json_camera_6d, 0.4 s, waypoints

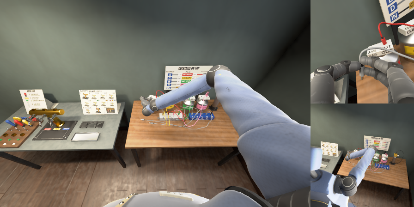R -87 -39 1054, -8 -39 92, 80 52 29, 2, tips 0 -15 158, 15 4 160, -15 15 161. Base. Camera 970, 0 -72 -70
{"arm": {"position": [-0.087, -0.039, 1.054], "rotation": [0.593, -0.760, -0.267, 0.801, 0.524, 0.289], "gripper": 0.002, "thumb": [0.000, -0.015, 0.158], "index": [0.015, 0.004, 0.160], "middle": [-0.015, 0.015, 0.161]}, "base": [0.000, 0.000, 0.000]}

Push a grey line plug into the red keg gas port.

{"arm": {"position": [-0.087, -0.082, 1.058], "rotation": [0.348, -0.742, -0.573, 0.899, 0.437, -0.020], "gripper": 0.000, "thumb": [0.000, 0.001, 0.148], "index": [0.015, -0.009, 0.151], "middle": [-0.015, 0.000, 0.152]}, "base": [0.000, 0.000, 0.000]}
